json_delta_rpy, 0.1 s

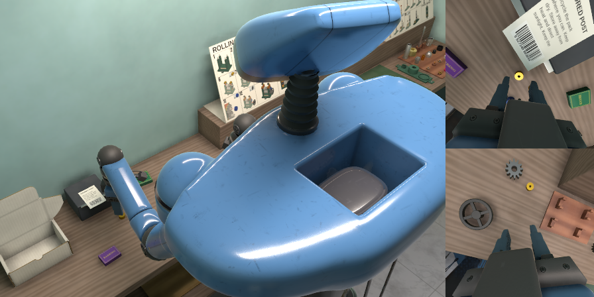R 483 -234 104, 30 -1 -95, 50 -85 17, 42. L 592 159 57, 0 0 -100, 73 -69 0, 42. Base. Camera -399 547 1224, 57 -48 -67, -64 -77 1

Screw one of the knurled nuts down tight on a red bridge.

{"left": {"position": {"x": -0.7, "y": 0.8, "z": -3.4}}}
